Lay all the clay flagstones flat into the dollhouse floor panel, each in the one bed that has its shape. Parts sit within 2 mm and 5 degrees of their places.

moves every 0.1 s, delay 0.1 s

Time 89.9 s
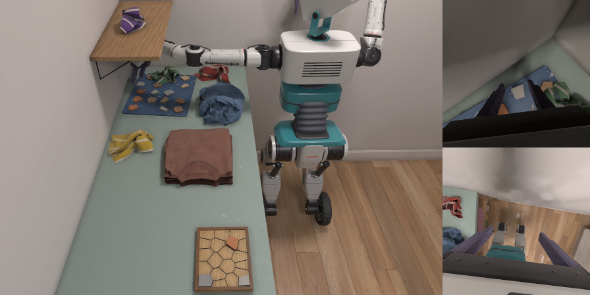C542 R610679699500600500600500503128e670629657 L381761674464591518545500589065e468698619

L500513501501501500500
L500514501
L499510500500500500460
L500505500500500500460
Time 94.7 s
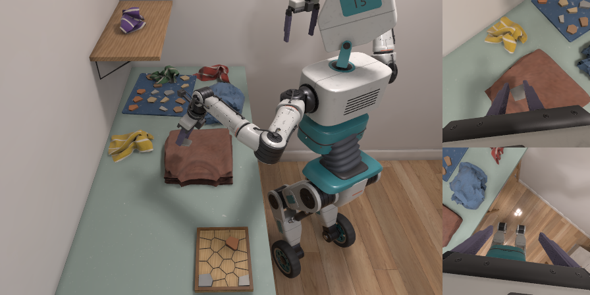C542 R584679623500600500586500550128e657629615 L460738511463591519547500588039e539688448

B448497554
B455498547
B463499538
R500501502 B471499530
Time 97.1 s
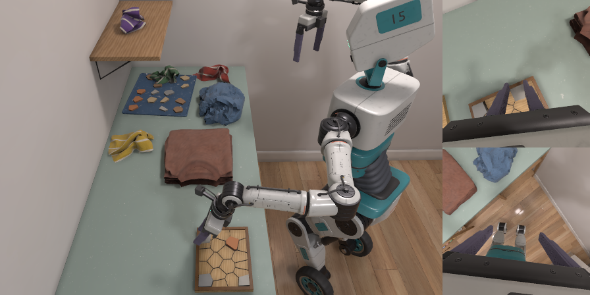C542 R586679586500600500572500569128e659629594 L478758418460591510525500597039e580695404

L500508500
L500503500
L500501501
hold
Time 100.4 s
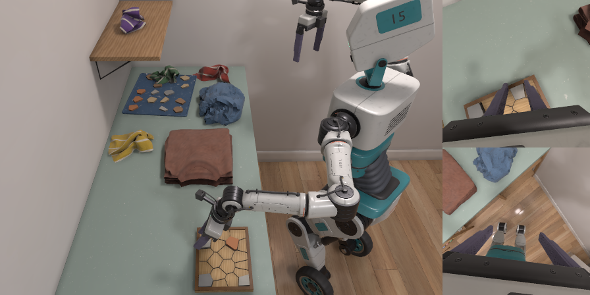C542 R586679586500600500572500569128e659629594 L479761418461591511526500597045e580695404

L513487503496519491500
L516490503495523490500
L517492503494525489500
L517494502493526490500
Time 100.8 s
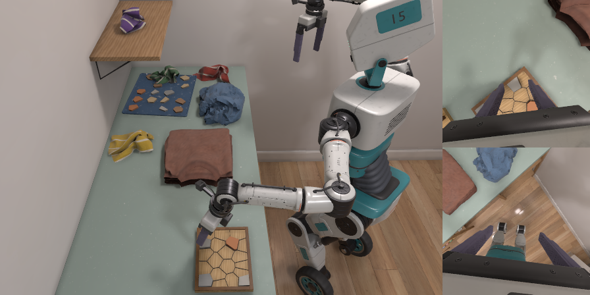C542 R586679586500600500572500569128e659629594 L485755419477596514553500585067e576692405

L517495501491526491500
L516496501490526491500
L516496500490526492500e491496503
L515496500490526493500
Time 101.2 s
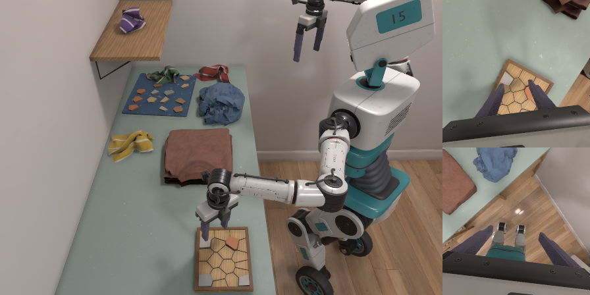C542 R586679586500600500572500569128e659629594 L492753420495600506582501557067e571689407

L515495499489526495500
L515495499488526496500
L515495499488524497500
L514496499489523498500
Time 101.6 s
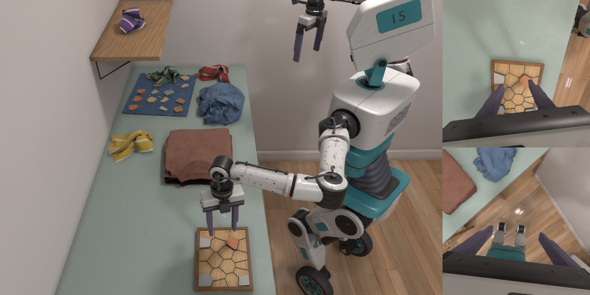C542 R586679586500600500572500569128e659629594 L499751420501599489598501520067e570686407

L512496499490521499500
L511495500492517500500
L511496501494512500500
L511497501496508500500
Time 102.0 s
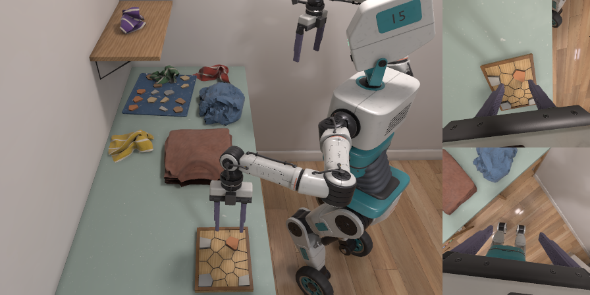C542 R586679586500600500572500569128e659629594 L504749419497597476600501491067e575683407

L509498501498505500500
hold
hold
L500500500
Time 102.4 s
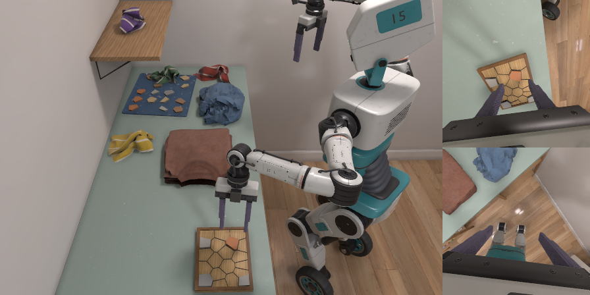C542 R586679586500600500572500569128e659629594 L507748420495596473599501485067e579682406

hold
B503500498
B509500491
B518500482
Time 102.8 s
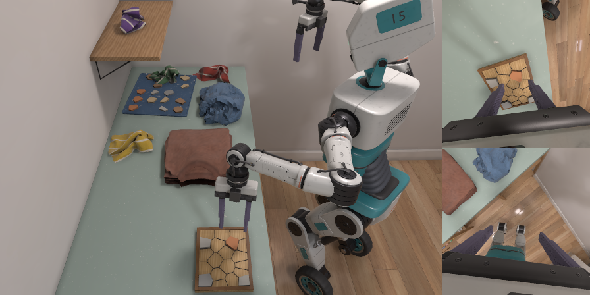C542 R586679586500600500573500569128e659629595 L506748421495596473599501485067e578682407

B528499472
L499500502 B537499463
R500501502 Le497505500 B545498455
B551498448
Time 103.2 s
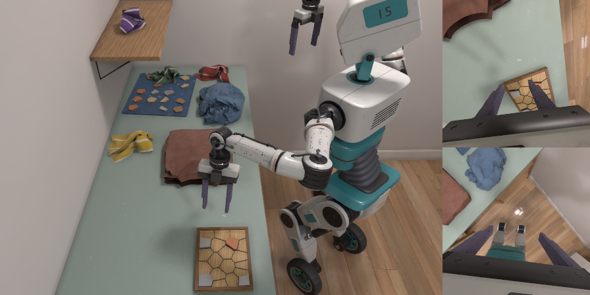C542 R584679602500600500579500562128e658629602 L489748445493596474597501475067e562682421

L499500501 B557497442
B562496437
B566496433
L500499501 B567496431
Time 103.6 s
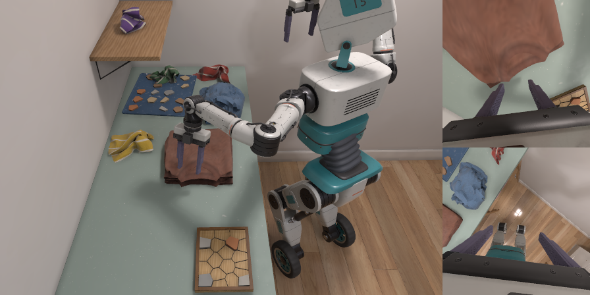C542 R585679632500600500589500546128e657629617 L463748494488596476591501458067e531683455

B568495431
B567495432
B565496433
B562496437
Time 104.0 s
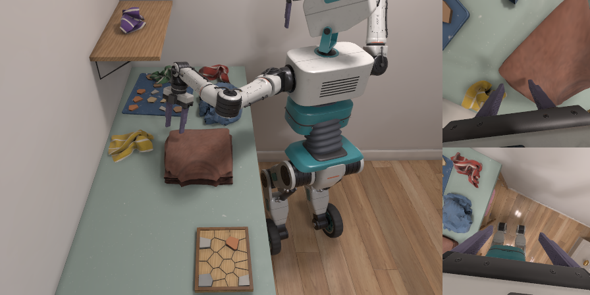C542 R593679665500600500596500527128e661629636 L445748557483596478580500440067e503683504

B557497442
B551498447
B545498454
B537498463
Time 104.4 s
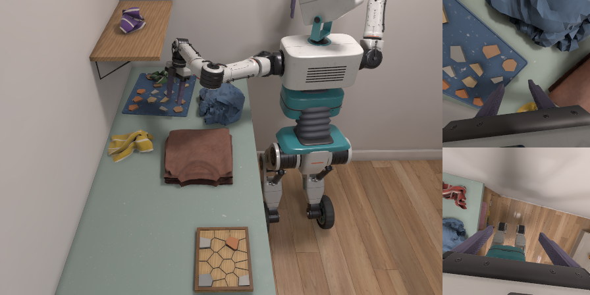C542 R605679691500600500600500510128e667629651 L440748609480596481569500427067e488683550

L501500499 B528499472
L500500498500500500500 B519500480
R499499498 B509500490
L500500498
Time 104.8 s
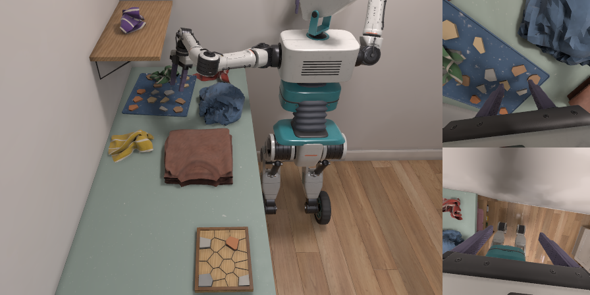C542 R612679702500600500600500502128e671629658 L441748633478596482563500422067e484683574

hold
L500500499
hold
hold
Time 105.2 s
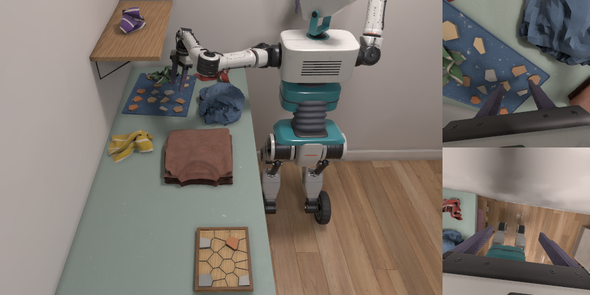C542 R611679701500600500600500502128e671629658 L441748633478596483563500422067e484683575

hold
hold
Le498510500
Le497519499
Le497521499
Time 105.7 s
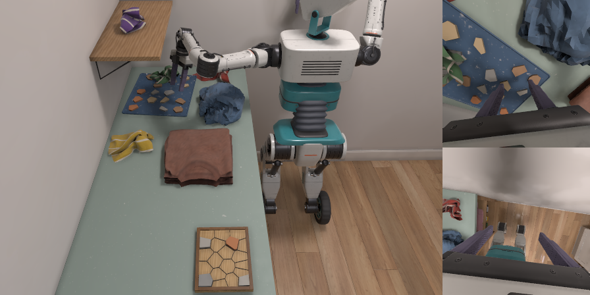C542 R611679702500600500600500502128e671629659 L441748633478596483563500422067e483684575

Le497518501
hold
Le499505501
hold
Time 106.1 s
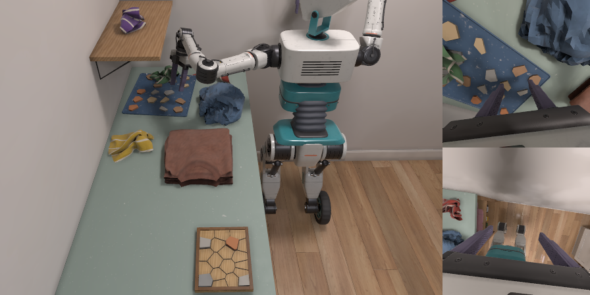C542 R611679702500600500600500502128e671629659 L441748633478596483563500422067e482692575

hold
L498509502e500495500
L494518503e499489503
L482522502e496493507
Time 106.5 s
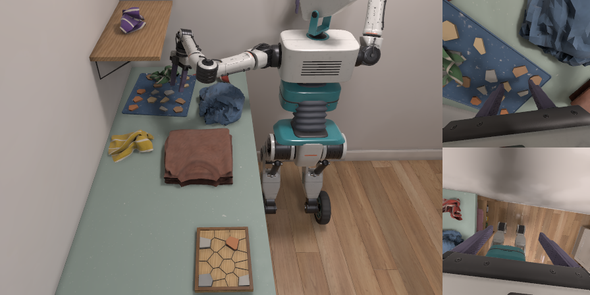C542 R611679702500600500600500502128e671629659 L440751633478596483563500422067e482691575

L469522501e493501510
L455517501e489505516
L446511501
L443505502
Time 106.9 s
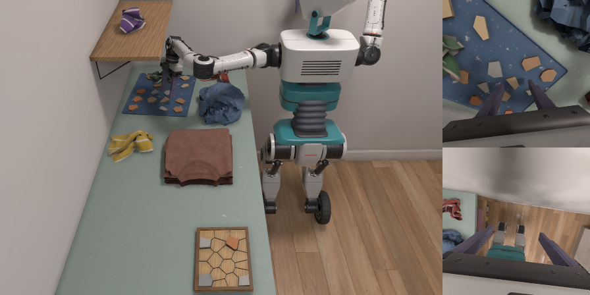C542 R611679702500600500600500502128e671629659 L425759634479596483563500422067e479691580

L443501503500501501500
L445498503
L448498503
L456499503
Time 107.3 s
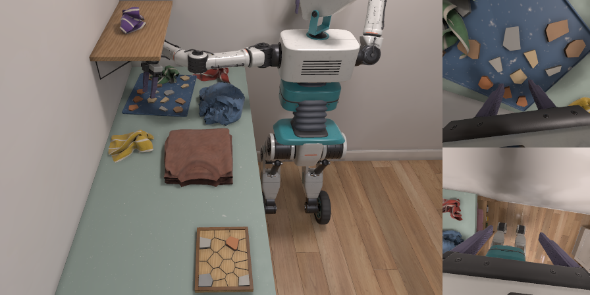C542 R611679702500600500600500502128e671628659 L401760635480596483563499422067e472692595

L464500504
L475503503
L484506502
L492504500
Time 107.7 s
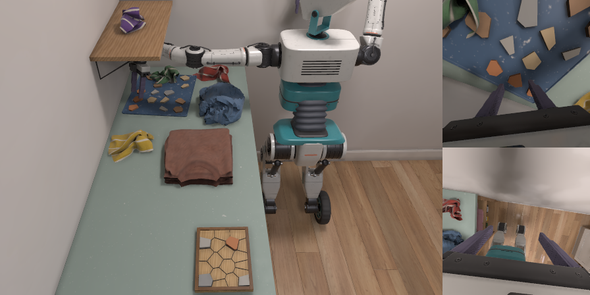C542 R611679702500600500600500502128e671628659 L388761636480596483562499422067e468695611

hold
hold
hold
L499506500
